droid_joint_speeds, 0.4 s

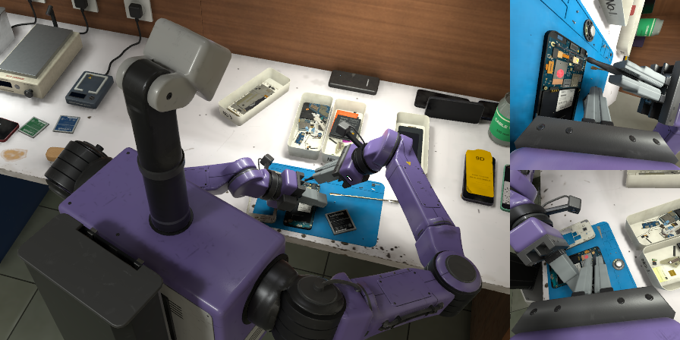R joints 68 35 104 85 90 77 -85, 519 -16 68, -15 69 -70, 98 21 0, 7. L joints 21 31 127 117 10 49 87, 481 -43 33, 57 -67 -47, 24 -41 88, 0. Torso joints 613. Base. Camera -346 -445 1165, 54 39 -75, 58 -81 0

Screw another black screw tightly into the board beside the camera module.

[0.02, 0.02, 0.01, 0.02, 0.00, 0.02, 0.01, 1.00, 0.00, 0.00, 0.00, 0.00, 0.00, 0.00, 0.00, 1.00, 0.000, 0.000, 0.000, 0.000]
